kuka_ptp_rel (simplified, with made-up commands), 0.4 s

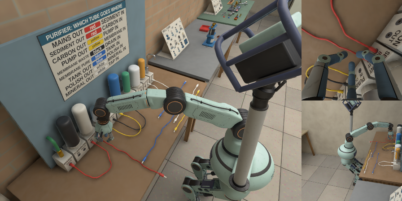R joints -29 54 42 -5 69 30, 596 341 880, 8 5 -100, 100 -1 8, 26, tips 0 -21 147, 18 11 147, -18 11 147. Torso joints 204. Base. Camera 48 754 1766, 37 -63 -68, -86 -51 0

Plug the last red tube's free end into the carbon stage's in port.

PTP_REL {A1 -0.41, A2 2.93, A3 -5.46, A4 -1.52, A5 4.13, A6 -0.39}
GRIP(26.5)
